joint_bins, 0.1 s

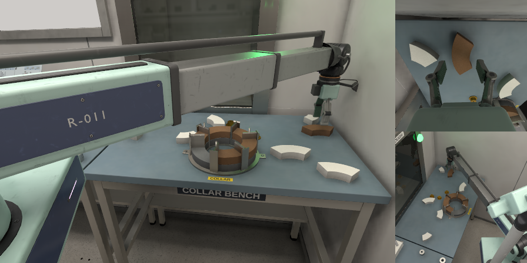R joints -26 88 254 254 0 -89 45, 918 425 821, 0 0 -100, -33 -94 1, 66. Torso joints 585. Base. Camera 311 -239 1174, 18 88 -45, 97 -22 -4

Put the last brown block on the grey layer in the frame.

128 128 128 128 128 128 128 174 128 128 128 128
